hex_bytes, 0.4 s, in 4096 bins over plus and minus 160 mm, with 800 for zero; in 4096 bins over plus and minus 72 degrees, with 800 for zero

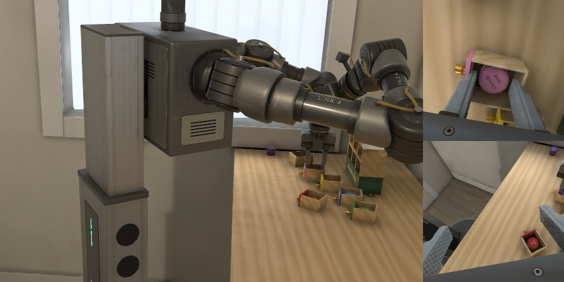R 293 364 1369, -49 62 62, 79 1 61, 110. L 378 649 1672, -1 100 0, 99 1 -16, 42. Base. Camera 693, 1 32 95, 100 -4 0

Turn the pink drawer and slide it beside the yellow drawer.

7FD8007FD8008008000007D885E83C8017F97C0824800800800
